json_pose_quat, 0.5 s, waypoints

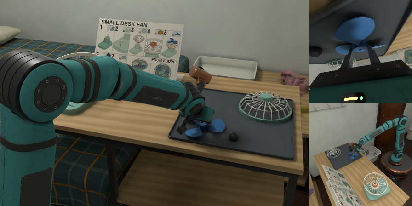R 836 -137 816, 67 2 -74, -2 100 0, 40. Base. Camera -206 -525 1506, 76 43 -49, 48 -88 -2
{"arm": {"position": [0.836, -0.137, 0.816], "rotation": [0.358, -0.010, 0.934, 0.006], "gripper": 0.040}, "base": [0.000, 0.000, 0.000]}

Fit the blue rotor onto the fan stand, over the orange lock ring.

{"arm": {"position": [0.836, -0.111, 0.892], "rotation": [0.358, -0.007, 0.934, 0.002], "gripper": 0.030}}
